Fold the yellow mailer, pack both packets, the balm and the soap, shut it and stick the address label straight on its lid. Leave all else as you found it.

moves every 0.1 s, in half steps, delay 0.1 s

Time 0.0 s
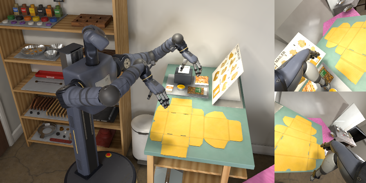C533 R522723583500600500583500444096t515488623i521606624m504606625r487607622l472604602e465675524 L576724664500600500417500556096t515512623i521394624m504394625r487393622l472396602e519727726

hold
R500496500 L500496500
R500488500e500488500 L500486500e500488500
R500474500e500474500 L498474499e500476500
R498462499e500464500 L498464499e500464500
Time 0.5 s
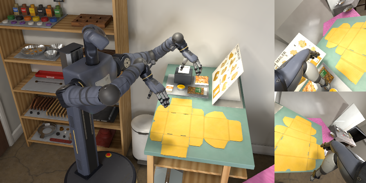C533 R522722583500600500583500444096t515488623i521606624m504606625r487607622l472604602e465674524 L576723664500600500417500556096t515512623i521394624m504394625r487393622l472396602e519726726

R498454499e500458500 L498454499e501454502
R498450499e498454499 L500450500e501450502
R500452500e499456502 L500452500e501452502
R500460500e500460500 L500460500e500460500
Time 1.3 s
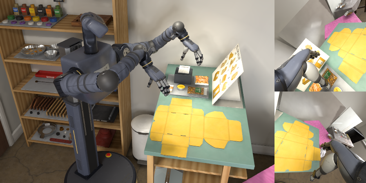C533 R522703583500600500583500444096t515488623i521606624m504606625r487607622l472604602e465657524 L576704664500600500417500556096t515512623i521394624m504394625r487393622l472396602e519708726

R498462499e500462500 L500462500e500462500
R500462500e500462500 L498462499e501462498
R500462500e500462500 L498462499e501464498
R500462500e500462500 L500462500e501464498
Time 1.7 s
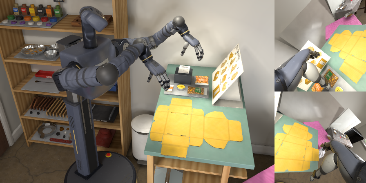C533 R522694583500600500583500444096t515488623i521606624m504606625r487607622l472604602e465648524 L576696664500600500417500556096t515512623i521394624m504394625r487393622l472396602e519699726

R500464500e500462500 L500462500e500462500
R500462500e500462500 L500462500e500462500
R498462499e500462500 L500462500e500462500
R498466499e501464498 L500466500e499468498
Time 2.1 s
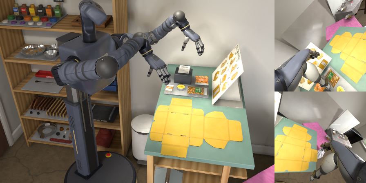C533 R522686583500600500583500444096t515488623i521606624m504606625r487607622l472604602e465640524 L576687664500600500417500556096t515512623i521394624m504394625r487393622l472396602e519691726

R500478500e502470499 L498476499e497478497
R500490500
L501498498
hold
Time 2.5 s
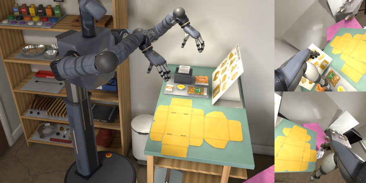C533 R522682583500600500583500444096t515488623i521606624m504606625r487607622l472604602e465634524 L576683664500600500417500556096t515512623i521394624m504394625r487393622l472396602e519686726

hold
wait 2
R499500502502500501500
R497508510510500503500
R494518521519500508500
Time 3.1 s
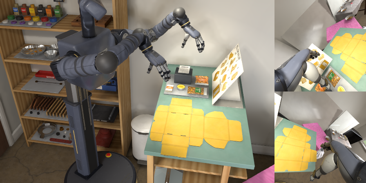C533 R522682583500600500583500444096t515488623i521606624m504606625r487607622l472604602e465634524 L576683664500600500417500556096t515512623i521394624m504394625r487393622l472396602e519686726

R490524535530500513500e505524491
R486530548540502518500e505530489
R479530563551504524500e506544485
R473524576563506527500e507558483
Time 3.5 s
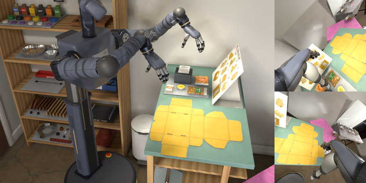C533 R520687591491597522582520446096t515488623i521606624m504606625r487607622l472604602e466640522 L576683664500600500417500556096t515512623i521394624m504394625r487393622l472396602e519686726

R473512584574510532500e504566480
R474496588584514540500e500572479
R478476589591520546500e501584484
R489450580597528552500e495594482
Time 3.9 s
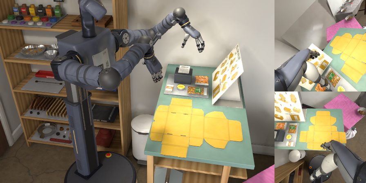C533 R514689611474568568568563463096t515488623i521606624m504606625r487607622l472604602e467653518 L576683664500600500417500556096t515512623i521394624m504394625r487393622l472396602e519686726

R505428562603534560500e489598486
R527412535605540567500e483604489
R556404500609544574500e477606493
R584408462612548581500e470608497
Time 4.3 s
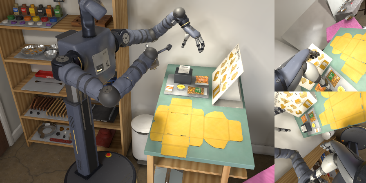C533 R515672626483491598529595514096t515488623i521606624m504606625r487607622l472604602e466674516 L576683664500600500417500556096t515512623i521394624m504394625r487393622l472396602e519686726

R609422420614550588500e467610507
R628446384614550592500e466608517
R639480354614548594500e467602526
R638518337614544594500e471594535
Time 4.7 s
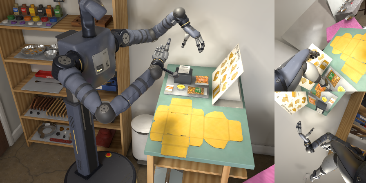C533 R535654613534432565495568574096t515488623i521606624m504606625r487607622l472604602e459696517 L576683664500600500417500556096t515512623i521394624m504394625r487393622l472396602e519686726

R625556333613540592500
R604590339612534587500
R581620353609530582500
R558642373606526577500
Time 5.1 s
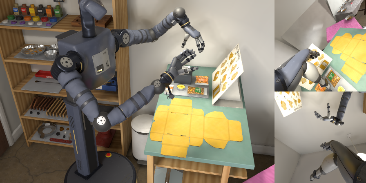C533 R568664571591462484508477597096t515488623i521606624m504606625r487607622l472604602e454713525 L576683664500600500417500556096t515512623i521394624m504394625r487393622l472396602e519686726

R534654400600522571500e482556555
R515658427593520565500e482550555
R499652454586516561500e485542552
R487638473576514552500e486536548
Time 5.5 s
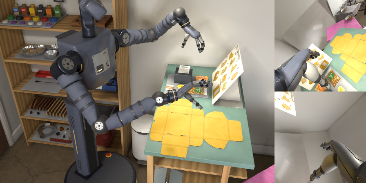C533 R577699548588534467548432556096t515488623i521606624m504606625r487607622l472604602e450725535 L576683664500600500417500556096t515512623i521394624m504394625r487393622l472396602e519686726

R481622488566510545500e486530542
R477602499556508537500
R477580506545508530500
R481556507533506522500
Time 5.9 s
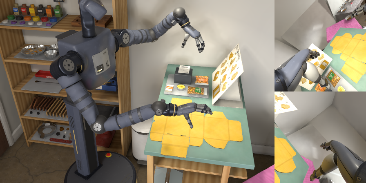C533 R572727545567574489574435515096t515488623i521606624m504606625r487607622l472604602e446731544 L576683664500600500417500556096t515512623i521394624m504394625r487393622l472396602e519686726

R488534505521502514500
R495516503
R498504499501500502500
hold
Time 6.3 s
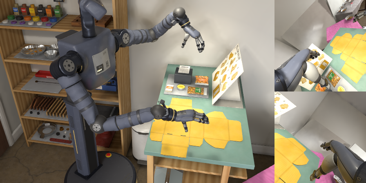C533 R569736547558582502582442503096t515488623i521606624m504606625r487607622l472604602e445733546 L576683664500600500417500556096t515512623i521394624m504394625r487393622l472396602e519686726

hold
hold
hold
R501530498500502500500t500508501i500492501m500492500r500492500l500494503e492502491 L505538483495500490500t500492501i500508501m500508500r500509500l500506503
R501560498t500512501i500488501m500488500r500488500l500491505e484504489 L511576464487498480500t500489501i500512501m500512500r500512500l500509505
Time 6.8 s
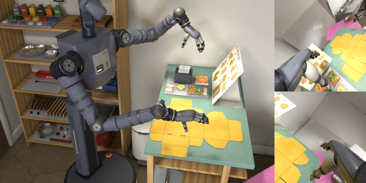C533 R569736547557582502582443503096t515488623i521606624m504606625r487607622l472604602e445733546 L576683664500600500417500556096t515512623i521394624m504394625r487393622l472396602e519686726

R499572498t500512501i500487501m500488500r500488500 L514592454484498476500t500488501i500513501m500512500r500512500
R500562500t500512500i500489500m500488500r500488500l501494503 L514590454484498476500t500488500i500511500m500512500r500512500l501506503
R498538499t500505500i500499500m500498500r500494500l501495502 L513590456485500475500t500495500i500501500m500502500r500506500l501505502
R498512501t500512500i500495500m500497500r500494500l501493502 L513590456485500475500t500489500i500505500m500503500r500506500l501507502
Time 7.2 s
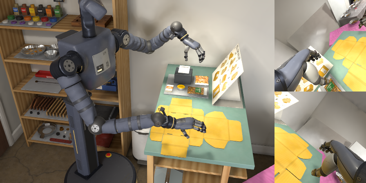C533 R569748547557582501582443502078t515500624i521592626m504594625r488594622l472596607e443734545 L579698656514599491418516554078t515500624i521408626m504406625r488406622l472404607e511708720

Rt500503500i500498500m500497500l500498501 L511592455485498475500t500497500i500502500m500503500l500502501
Rt500503500i500496500m500495500r500496500l500496501 L513592456484498476500t500496500i500504500m500505500r500504500l500504501
Ri500497500m500495500 L514592454484498476500i500503500m500505500
Rt500510500i500496500m500498500 L513592456484498476500t500488500i500505500m500502500
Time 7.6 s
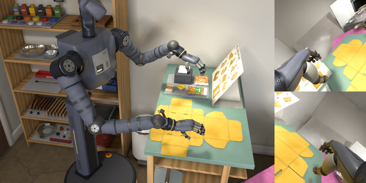C533 R569751547557582501582443502064t515509624i521587626m504588625r488587622l473590609e443734545 L583720645533592479423540550064t515491624i521413626m504412625r488413622l473410609e496727712

Rt501525496i500488499m500495499l500499500 L511592462488500478500t501474496i500513499m500506499
Rt500505500i500498500m500498500 L509592469491500483500t500502500i500501500m500501500
Rt500491500i500502500m500499500 L505590483493498489500i500497500
Ri500506500 L502582494
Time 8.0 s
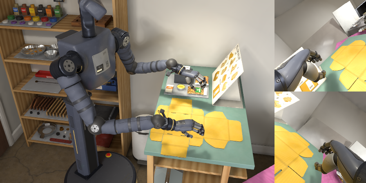C533 R569751547557582501582443502043t516524623i521579625m504584625r488585622l473587609e443734545 L586738637546584471429554545041t516475623i521422625m504417625r488415622l473413609e483737703

L501550498
L500516500
hold
hold
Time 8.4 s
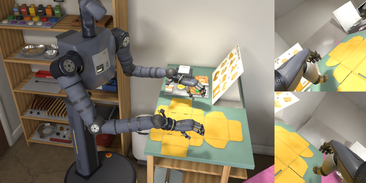C533 R569751547557582501582443502059t515510624i521584625m504584625r488585622l473587609e443734545 L587751636549582470431558543059t515490625i521416626m504416625r488415622l473413609e480738701

R503522497 L502522494500502500500
R508546494 L505544489
R509554492 L507552490
R509548492501502498500 L507548490
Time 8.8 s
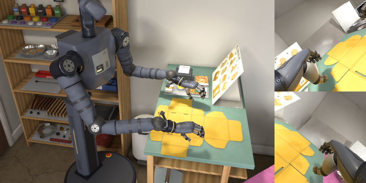C533 R570756546557582501582443502059t515510624i521584625m504584625r488585622l473587609e443734545 L587756634548582469431557544060t515491625i521416626m504416625r488415622l473413609e480738701

R504540495 L504540495
R500528500 L501528498500502500500
R498514499 L499514502
hold
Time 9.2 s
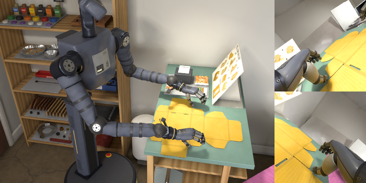C533 R571765545558582501582442501059t515510624i521584625m504584625r488585622l473587609e444733544 L588765633548582469431558544060t515490625i521416626m504416625r488415622l473413609e481739700

R500504500 L500504500
Rt500498500
R499504502 L499504498t499503500
R497504510499498502500t499497500 L496504493
R495504517t500496501 L491506487500504500500t500504500
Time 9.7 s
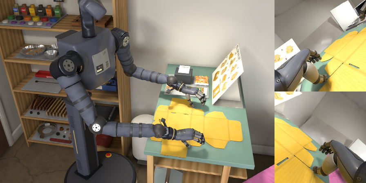C533 R571765546558582501582442501058t515512624i521584625m504584625r488585622l473587609e444733544 L588765633548582469431557545058t514489624i521416626m504416625r488415622l473413609e481738701

R493504510 L484506483500506500500
R488504499t502495501 L476504482500506500500t502505500
R480506484502502501500t502494500 L467504478500508500500
R474506474502504501500t501493500 L458504473500510500500t503507500
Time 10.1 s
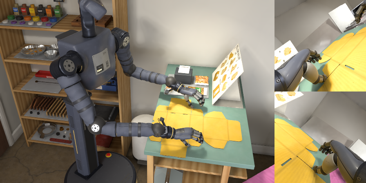C533 R569765547557582501582443502056t515513625i521584625m504584625r488585622l473587609e443734545 L584765630547582467433558547057t512488624i521416626m504416625r488415622l473413609e480738701

R474506469500504500500t500492500 L455506470499512502500t505507500
R474504469500504500500 L453506467499512502500t505508500
R474506467500506500500t498491499 L455506470499512502500t506508500
R474506467t498491499 L455508470499512502500
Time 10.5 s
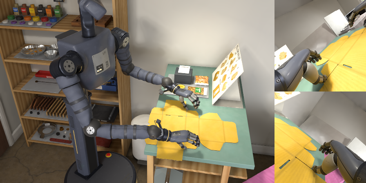C533 R563765541558582500582442499058t517512625i521584625m504584625r488585622l473587609e437736543 L575765624544582463438557553058t513489624i521416626m504416625r488415622l473413609e477738703

R472506467500504500500t497491499 L455508470499514502500t506507500
R472506467500506500500t497491499 L453508467499514502500t506507500
R474508467 L453508467499514502500
R474508469499504502500 L453508469498512499500t505507500
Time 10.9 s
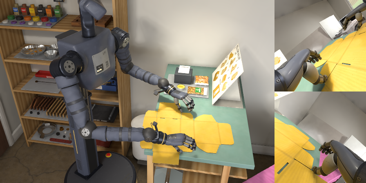C533 R558765535558582498581442496060t516510624i521584625m504584625r488585622l473587609e432737541 L567765618541582460442557558059t515490624i521416626m504416625r488415622l473413609e476736706

R474508469499506502500t497492500 L453508469498512499500
R474508469500506500500 L453508469499514502500t504508501
R474508467498506499500 L453508467499514502500
R472508467t496492500 L453508467499514502500
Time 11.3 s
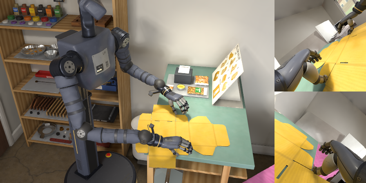C533 R552765528558582496581442493061t515508624i521584625m504584625r488585622l473587609e426738539 L556764612537582456449557564059t515490625i521416626m504416625r488415622l473413609e475735708

R477502472500504500500t499500500 L458510473499512502500
R482500478500504500500t501505500 L463510477499510502500e496498501
R488498486t502507500 L472510483499508502500t505508499e496500499
R493498489500502500500t502505500 L479510487499506502500
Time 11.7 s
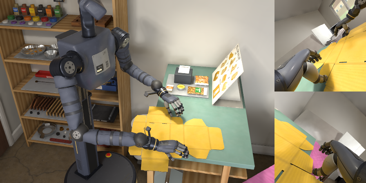C533 R547766523557582493581442491064t513506624i521584625m504584625r488585622l473587609e422739538 L548764606533582453454557568059t515490625i521416626m504416625r488415622l473413609e475735709

R496502493
hold
hold
Lt505508500
R500496500 L498506499
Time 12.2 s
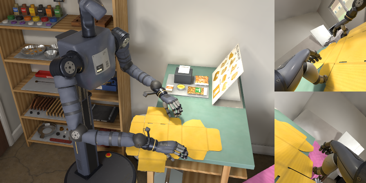C533 R546766522557582493581443490060t515509624i521584625m504584625r488585622l473587609e420739537 L546765605532582452456557569060t515490624i521416626m504416625r488415622l473413609e474735709

R492480498 L503490505498498501500
R483468495500502500500 L509474511498496499500
R475482495 L516484517498494499500t501504500
R472508496 L515506519500494500500t497496500
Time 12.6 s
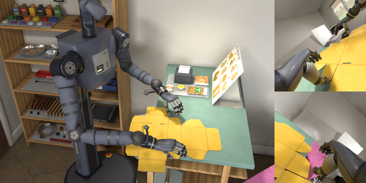C533 R544762521557582493581443489060t515509624i521584625m504584625r488585622l473587609e419739537 L548761607532582453454557568067t520498624i521416626m504416625r488415622l473413609e474734709

R482524499 L509522511500496500500t496493500
R493528502 L503528503
R499518502 L501518498t498496500
hold
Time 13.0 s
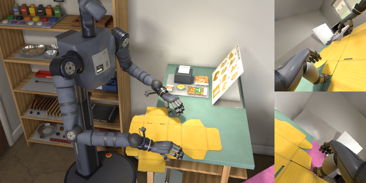C533 R540766521557582493581443489060t515509624i521584625m504584625r488585622l473587609e415740537 L550765609533582453453558567058t516489624i521416626m504416625r488415622l473413609e474734710

Lt498503500
hold
Lt498505500
hold
R502502499 Lt498506500
hold
Lt498507500
hold
Rt500499500 Lt498507500
Lt498508500
R499500504 L497508497500502500500
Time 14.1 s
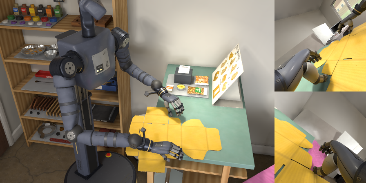C533 R541766521557582493581443489060t515510624i521584625m504584625r488585622l473587609e415740537 L549765609533582453452557567058t516488624i521416626m504416625r488415622l473413609e474734710

R492498512500498500500 L488506490500504500500t497508500
R491498516 L485504487500506500500t498509500
R497500512 L487504488t501509501
R508500502 L490506491500502500500t504509501
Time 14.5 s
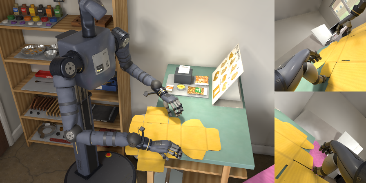C533 R539766523557582493581443490060t515509624i521584625m504584625r488585622l473587609e413740538 L547765607532582452454557568059t510490624i521416626m504416625r488415622l473413609e474734710

R516500496 L493508494t506508500
R523500494 L493508494t508507500
R525502493 L496508493499502502500t509507500
R523500492 L496508493t509507500
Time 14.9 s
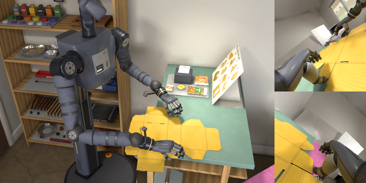C533 R543766523557582493581443490060t515509624i521584625m504584625r488585622l473587609e416740538 L547765606532582452455557569060t511491624i521416626m504416625r488415622l473413609e474734710

R518500495
R513500498 L495510494t509506500
R507500498 Lt508506500
Lt508505500
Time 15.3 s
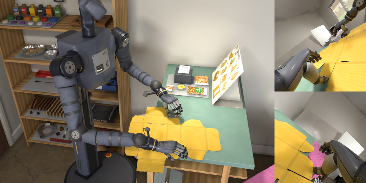C533 R546766522557582493581443490060t515509624i521584625m504584625r488585622l473587609e420739537 L547765605532582452455557569061t514492625i521416626m504416625r488415622l473413609e475734709

R502502499
hold
Rt500501500
Rt501501500
R499486498 L494496498t506505499
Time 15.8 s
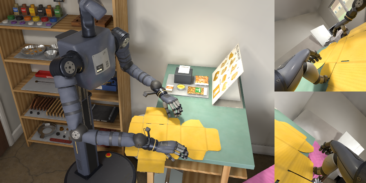C533 R547766522557582493581442490060t514509624i521584625m504584625r488585622l473587609e421739537 L547765605531582452455557569061t515491625i521416626m504416625r488415622l473413609e475734709

R498462493 L491474502500502500500
R476458495501502504500 L475464507502508501500
R439476501502502509500 L449474512506514502500t496497500
R410496507501500511500 L427490514509518505500t494495501
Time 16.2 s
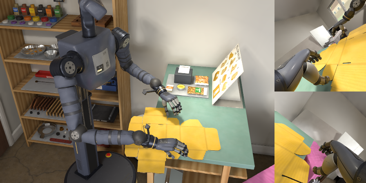C533 R545760521556583493582444490060t515510624i521584625m504584625r488585622l473587609e419739536 L544760606530583452457556571065t521496624i521416626m504416625r488415622l473413609e475733712

R404502507501500511500 L415498512511520505500
R404504507502502513500 L412502509513522506500e489470536
R406506508502502513500 L414504510511522505500e490470533
R406506508502500513500 L415506512511522505500
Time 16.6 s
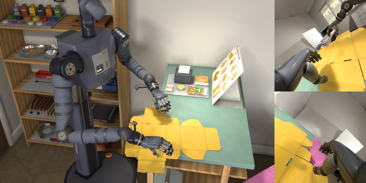C533 R527760522550586493586450488060t515510624i521584625m504584625r488585622l473587609e402740537 L529759609522587455465550579061t515492625i521416626m504416625r488415622l473413609e472726720

R504498501500500500500 L499500502500500500500
hold
hold
hold
